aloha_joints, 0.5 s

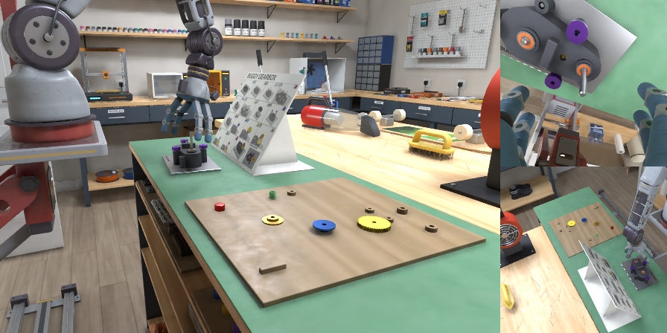R joints -16 29 132 -2 36 81, 531 83 109, -28 -10 -95, 43 -90 -4, 125, tips 18 -71 148, 18 71 148, -18 70 148, -18 -70 148. Torso joints 520. Base. Camera 287 -894 289, 40 88 -27, 91 -41 0
[-0.273, 0.505, 2.309, -0.027, 0.631, 1.412, 0.99, 0.018, -0.071, 0.148, 0.018, 0.071, 0.148, -0.018, 0.070, 0.148, -0.018, -0.070, 0.148, 0.520, 0.000, 0.000, 0.000]

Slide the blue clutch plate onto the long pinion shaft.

[-0.252, 0.445, 2.307, -0.043, 0.690, 1.396, 0.89, 0.018, -0.061, 0.147, 0.018, 0.065, 0.147, -0.018, 0.064, 0.147, -0.018, -0.065, 0.147, 0.520, 0.000, 0.000, 0.000]
